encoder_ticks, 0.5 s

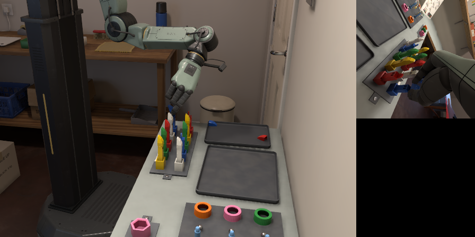R joints 6 9 86 -46 -104 58, 463 -187 105, -43 -10 -90, 16 -99 3, 7, tips 20 37 148, 21 72 150, 8 54 77, -14 51 68. Torso joints 784. Base. Camera 864 -1290 617, -30 85 -42, 94 34 1
2115,2155,3021,1530,868,2712,7,20,37,148,21,72,150,8,54,77,-14,51,68,784,0,0,2048

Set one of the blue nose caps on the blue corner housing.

2114,2160,2987,1535,890,2734,0,21,46,146,22,64,147,8,54,77,-14,51,68,784,0,0,2048
